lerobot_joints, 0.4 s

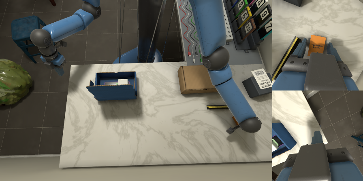R joints 1 9 107 4 -101 -14, 531 -206 126, 25 7 -97, 25 -97 0, 0. L joints 63 38 38 -34 -73 89, 232 777 22, -43 32 -85, 60 80 0, 72. Torso joints 727. Base. Camera 617 321 857, -26 -16 -95, -50 87 -1
{"right_j1.pos": 0.8, "right_j2.pos": 8.8, "right_j3.pos": 106.7, "right_j4.pos": 4.1, "right_j5.pos": -100.9, "right_j6.pos": -13.6, "right_grip.pos": 0, "left_j1.pos": 63.2, "left_j2.pos": 37.6, "left_j3.pos": 37.8, "left_j4.pos": -33.5, "left_j5.pos": -72.5, "left_j6.pos": 89.4, "left_grip.pos": 77, "t1.pos": 727.3, "forward.pos": 0.0, "left.pos": 0.0, "turn_left.pos": 0.0}

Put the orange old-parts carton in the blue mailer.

{"right_j1.pos": 0.8, "right_j2.pos": 8.8, "right_j3.pos": 106.7, "right_j4.pos": 4.1, "right_j5.pos": -100.9, "right_j6.pos": -13.6, "right_grip.pos": 0, "left_j1.pos": 63.2, "left_j2.pos": 37.8, "left_j3.pos": 37.6, "left_j4.pos": -33.5, "left_j5.pos": -72.4, "left_j6.pos": 89.5, "left_grip.pos": 68, "t1.pos": 727.3, "forward.pos": 0.0, "left.pos": 0.1, "turn_left.pos": 0.0}
